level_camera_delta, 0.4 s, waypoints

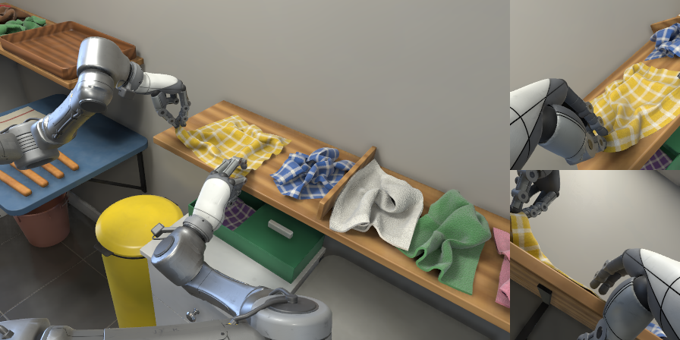R -5 570 711, 48 34 81, 18 -94 30, 66, tips 12 10 134, 25 92 135, 7 92 135, -11 43 71. L -151 494 839, 22 97 12, -77 24 -59, 0, tips 18 -44 133, 26 -56 135, 7 -54 134, -11 -46 61. Base. Camera 1637, 4 60 80, 100 -7 0

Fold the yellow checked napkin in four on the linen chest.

R499513502500500500501t500500500r500500500 L500500500t502482492i497511495m499507497r500500500
